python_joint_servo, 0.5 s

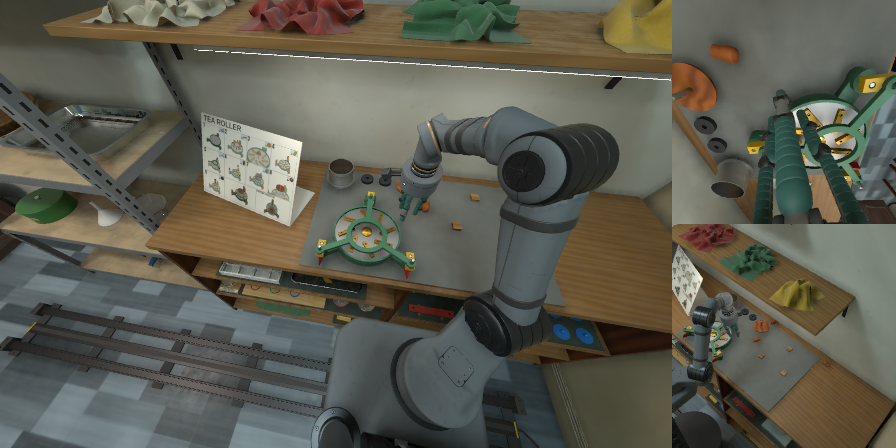R joints 44 -70 20 101 -23 63 67, 520 37 100, 11 -4 -99, -80 -59 -7, 41. Torso joints 690. Base. Camera 12 182 675, 58 11 -81, 18 -98 0
arm.servo_j([0.764, -1.229, 0.354, 1.764, -0.405, 1.101, 1.164])
arm.gripper.move(0.041)
torso.move(0.690)
base.move(0.000, 0.000, 0.000)

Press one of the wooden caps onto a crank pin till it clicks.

arm.servo_j([0.810, -1.054, 0.470, 1.632, -0.408, 1.022, 0.886])
